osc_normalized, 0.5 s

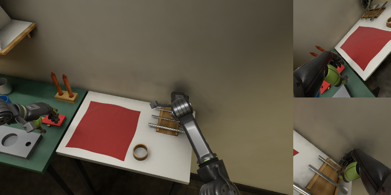R 731 -112 913, 19 2 -98, 97 13 19, 23, tips 15 28 124, 21 65 126, 4 65 125, -13 66 121, -28 68 109. L 461 336 972, -1 0 -100, -97 24 1, 40, tips 15 -20 124, 21 -74 126, 4 -75 125, -12 -75 122, -28 -77 109. Base. Camera 127 -118 1666, 63 14 -76, 26 -97 3

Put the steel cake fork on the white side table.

[0.070, 0.000, -0.198, -0.002, 0.002, 0.037, 0.54, 0.000, 0.000, 0.000, 0.000, 0.000, 0.000, 0.000, 0.000, 0.000, 0.000, 0.000, 0.000, 0.000, 0.000, 0.000, -0.004, 0.001, 0.002, 0.000, 0.000, 0.000, 0.16, 0.000, 0.000, 0.000, 0.000, 0.000, 0.000, 0.000, 0.000, 0.000, 0.000, 0.000, 0.000, 0.000, 0.000, 0.000, 0.000, 0.000, 0.000]
